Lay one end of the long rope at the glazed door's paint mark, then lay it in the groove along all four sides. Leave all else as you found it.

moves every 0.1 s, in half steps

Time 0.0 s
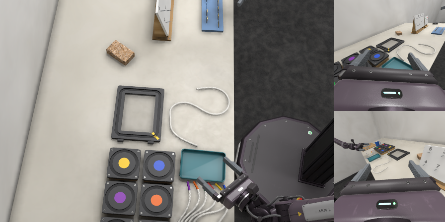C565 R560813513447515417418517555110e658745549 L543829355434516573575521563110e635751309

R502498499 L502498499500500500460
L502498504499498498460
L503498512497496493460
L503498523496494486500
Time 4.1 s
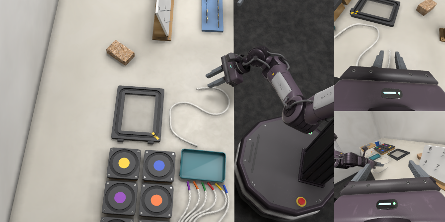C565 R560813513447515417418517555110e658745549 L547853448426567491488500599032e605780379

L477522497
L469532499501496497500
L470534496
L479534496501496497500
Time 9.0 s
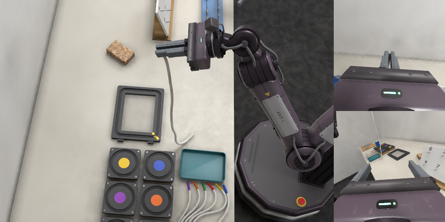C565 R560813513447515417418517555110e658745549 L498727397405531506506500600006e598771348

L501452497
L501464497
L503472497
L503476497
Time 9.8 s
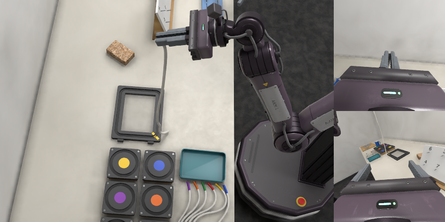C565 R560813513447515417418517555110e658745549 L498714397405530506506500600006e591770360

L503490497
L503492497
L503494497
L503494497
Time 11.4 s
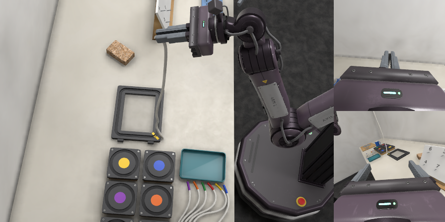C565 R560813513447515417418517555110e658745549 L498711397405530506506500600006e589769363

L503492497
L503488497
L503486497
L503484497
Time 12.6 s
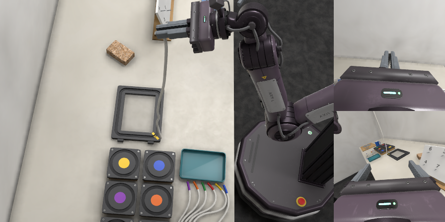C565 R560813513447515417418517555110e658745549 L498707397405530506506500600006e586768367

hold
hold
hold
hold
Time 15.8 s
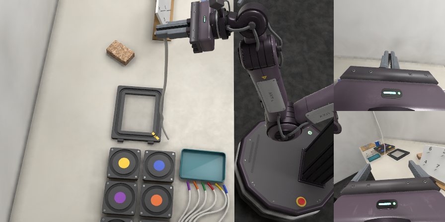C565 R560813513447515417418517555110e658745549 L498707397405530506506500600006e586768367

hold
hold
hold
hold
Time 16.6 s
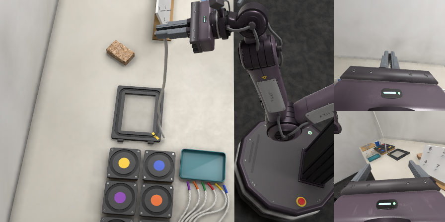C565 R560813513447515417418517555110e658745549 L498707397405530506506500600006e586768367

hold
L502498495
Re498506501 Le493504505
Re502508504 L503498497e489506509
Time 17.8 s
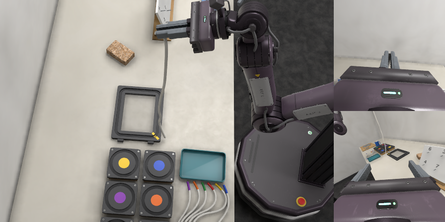C565 R560813513447515417418517555110e663751552 L498707397405531506506500600006e578773376

Re510522507 Le477508512
Re509522505 Le477508512
Re509524505 Le477506512
Re509524505 Le478506510
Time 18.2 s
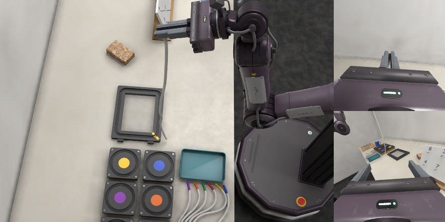C565 R560813513447515417418517555110e666755554 L498707397405531506506500600006e574775380

Re509524505 Le479506507
Re508526503 Le481506506
Re506524504 Le483504505
Re506524504 Le483504505
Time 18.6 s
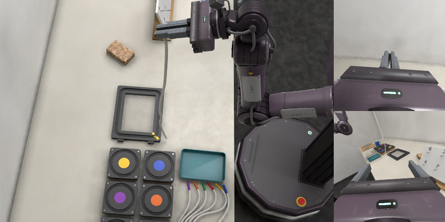C565 R560813513447515417418517555110e669760555 L498707397405531506506500600006e570776382

Re508528503 Le483504505
Re508530503 Le485504505
Re505528502 Le486504504
R503498497e505526502 Le488504503
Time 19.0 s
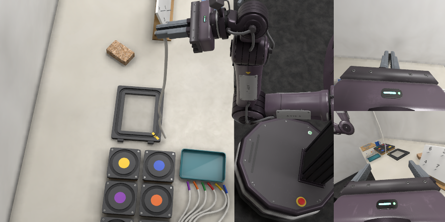C565 R561813513447515417418517555110e672765556 L498707397405530506506500600006e566777384

Re503524501 L503500497e490504502
Re501520502 Le494504501
Re500518500 Le495502498
Re498516501 Le495502498
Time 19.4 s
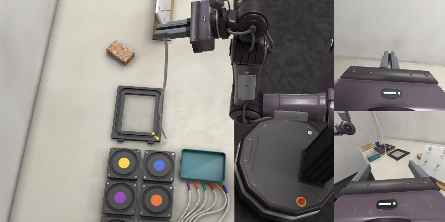C565 R561813513447515417418517555110e674769556 L498707397405531506506500600006e564777385

hold
R501500497
hold
hold
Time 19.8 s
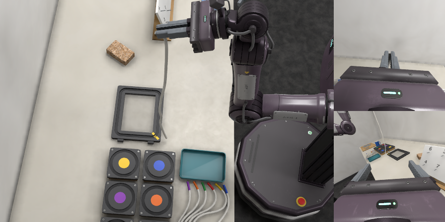C565 R561813513447515417418517555110e674770556 L498707397405530506506500600006e564777385

hold
hold
hold
L497500497
L490500498
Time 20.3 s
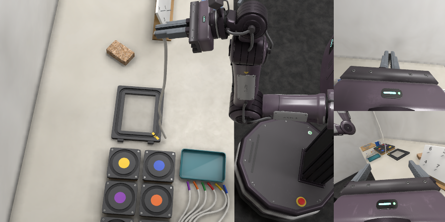C565 R561813513447515417418517555110e674770556 L497707397405531506506500600006e564778384

L486500498
L486500498
L488500499
L488498499
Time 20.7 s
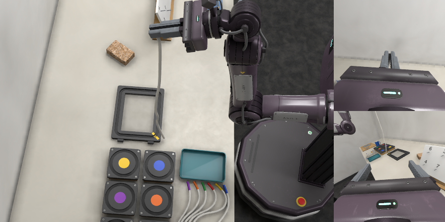C565 R560813513447515417418517555110e674770556 L493707397405530506506500600006e564777383

L488498499
L488500499
L488500499
L488498499
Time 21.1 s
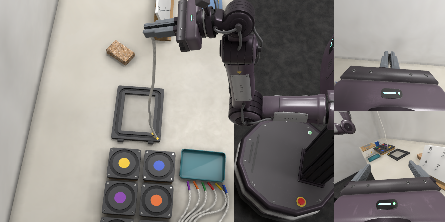C565 R560813513447515417418517555110e674770556 L490707398405531506506500600006e563776382

L488498499
L488498497
L488500497
L488500499
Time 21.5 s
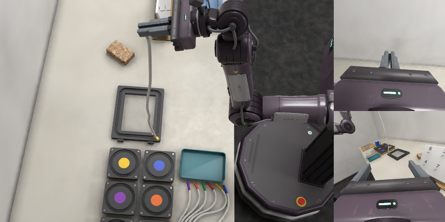C565 R561813513447515417418517555110e674770556 L487707398405530506506500600006e563775381

L495502498
L500504496
L503506497
L503506497
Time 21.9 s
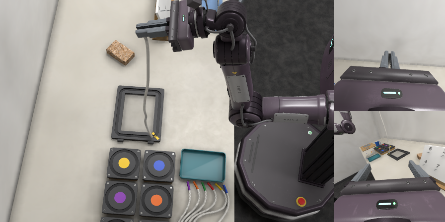C565 R561813513447515417418517555110e674770556 L486708398405530506506500600006e563776381

L503504497
L501504497
L498506496
L494506496499500498500
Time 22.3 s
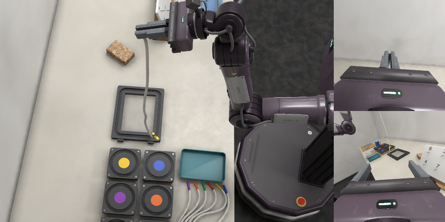C565 R561813513447515417418517555110e674770556 L486710398405531506506500600006e563777381

L492506497
L490506498
L486508498
L481512497
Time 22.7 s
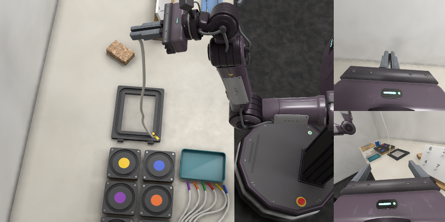C565 R561813513447515417418517555110e674770556 L482712398405531506506500600006e563777380

L479518496
L475522493
L473528492
L469536494501500497500
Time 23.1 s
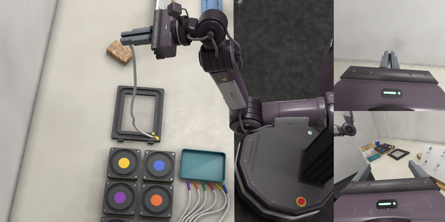C565 R560813513447515417418517555110e674770556 L476718398405532506506500600006e564779377

L462548493500500496500
L457552493500500496500
L454556494499500494500
L450556496499500494500
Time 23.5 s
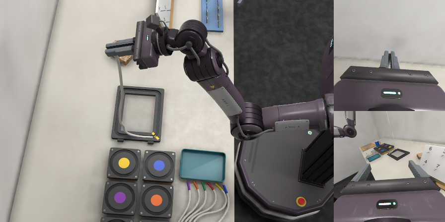C565 R560813513447515417418517555110e674770556 L465730397407536505506501600006e565782374

L446552497500502496500
L444550501500502496500
L443548505500504496500
L446546511500504496500
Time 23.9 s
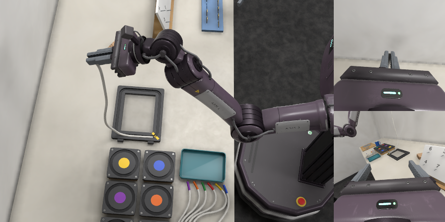C565 R560813513447515417418517555110e674770556 L452741399409540507508500600006e564781372

L455544526499506494500
L467540543500510496500
L482534554500510496500e493480518
L491526550500508496500e495482513
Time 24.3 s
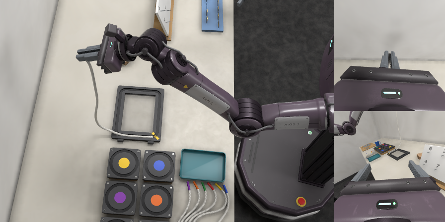C565 R560813513447515417418517555110e674770556 L445750409411544513514500599006e563777374

L500512529
L503502507500502500500
hold
hold
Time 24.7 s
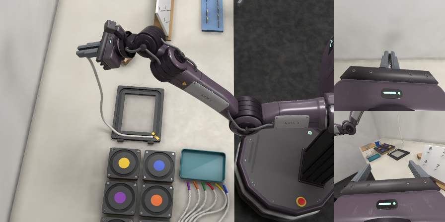C565 R561813513447515417418517555110e674770556 L445751411411544514516500599006e563776375

R501498497
hold
L503500503
L507510521499504498500
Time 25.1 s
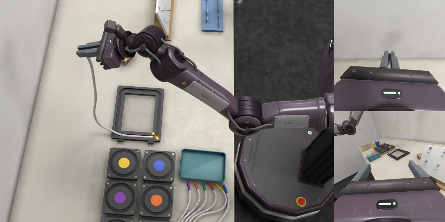C565 R560813513447515417418517555110e674770556 L445752413412545514516500599006e563776375

L513520540501506497500
L523528553501506497500
L533532560498506496500
L543534562498506496500
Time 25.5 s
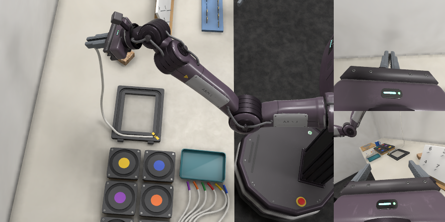C565 R560813513447515417418517555110e674770556 L450758425414547518521500598006e564780379

L549534561500506496500
L552538562500508496500e515536524
L549540561499506494500e516532526
L545544563499504492500
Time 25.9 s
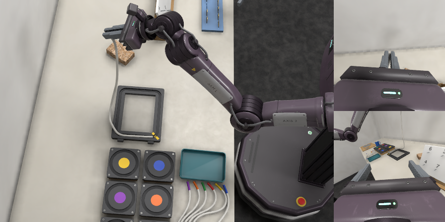C565 R560813513447515417418517555110e674770556 L461767440416550522525500597006e567789383

L538546566497504493500
L527552567497502493500
L518554564499500492500
L514556562499498492500
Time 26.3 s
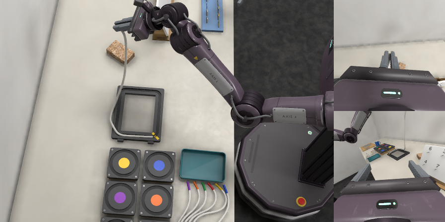C565 R560813513447515417418517555110e674770556 L466778453420555522526500596006e569790388

L519558557499496492500
L535560546499494494500
L551560532499492494500
L564556516499492494500
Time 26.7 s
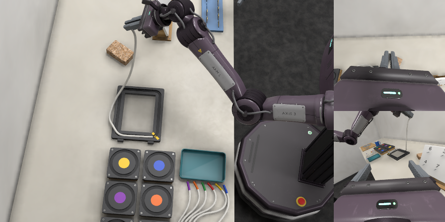C565 R560813513447515417418517555110e674770556 L475793465422560517521500598006e571793391

L571552502498492496500
L574552489498492496500
L572550479500490496500
L568550470500486496500
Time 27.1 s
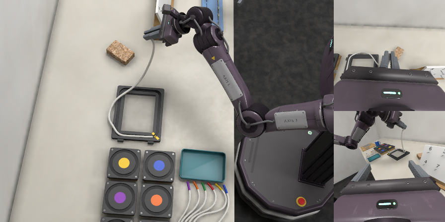C565 R560813513447515417418517555110e674770556 L491805463423562511514500599006e575803385

L564552461498484496500
L557552451499482498500
L548552441499482498500
L540552432498484496500
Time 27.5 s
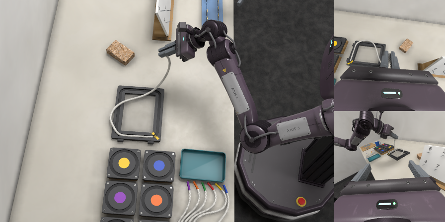C565 R560813513447515417418517555110e674770556 L503817452423564501501500600006e578808373

L531552427500484496500
L520552426500482496500
L510552423501482497500
L497552425499482498500
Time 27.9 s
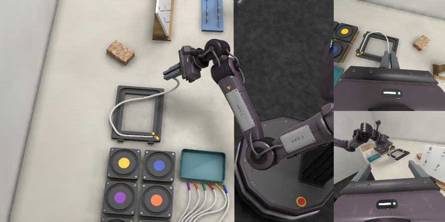C565 R560813513447515417418517555110e674770556 L506829436425566491488500599006e583811360

L487556427499482498500
L476556432500482496500
L468556438500482496500
L462556443501484497500e506508499
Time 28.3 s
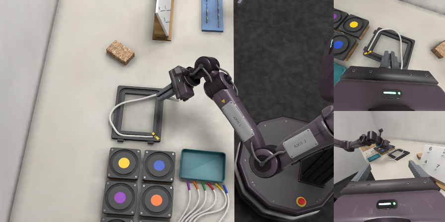C565 R560813513447515417418517555110e674770556 L499841421429568481474500597006e585812354

L455558448501486497500e505508507
L451556454501488497500e499504518
L448552462502488499500e494502527
L453550473502490499500
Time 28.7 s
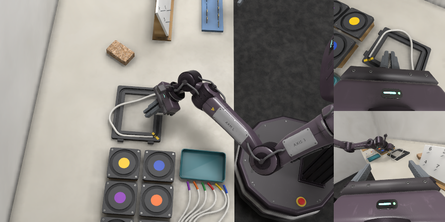C565 R560813513447515417418517555110e674770556 L490853413432569475466500594006e586813357

L459544481500492500500
L467536489500494500500
L475528493
L484516494502498499500
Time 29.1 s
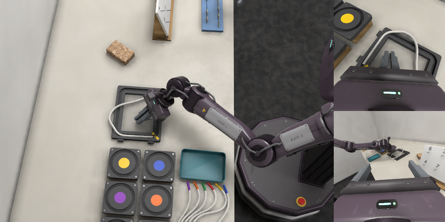C565 R560813513447515417418517555110e674770556 L481862410434570472461501592006e583813363

L493510494
hold
hold
L502498499
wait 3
L500498500
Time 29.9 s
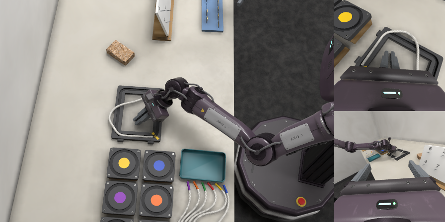C565 R560813513447515417418517555110e674770556 L480863410434570472461500592006e583813364

hold
hold
L501498497500500500518
hold
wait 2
